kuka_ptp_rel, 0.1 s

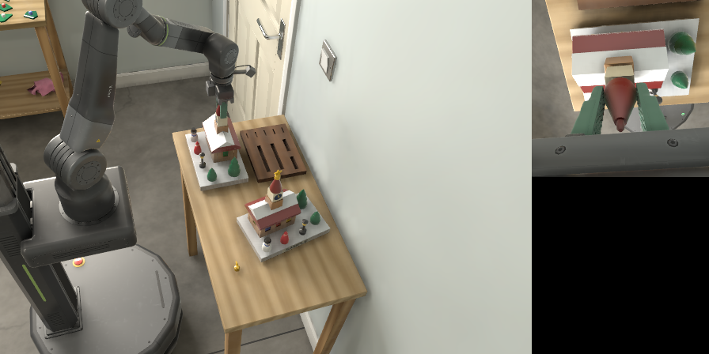R joints -30 33 90 0 57 30, 496 180 198, 0 0 -100, 1 -100 0, 33. Torso joints 471. Base. Camera 210 -938 1273, 24 59 -77, 95 -30 7

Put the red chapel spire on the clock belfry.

PTP_REL {A1 -0.02, A2 0.15, A3 0.13, A4 0.00, A5 -0.28, A6 0.02}
GRIP(24.6)
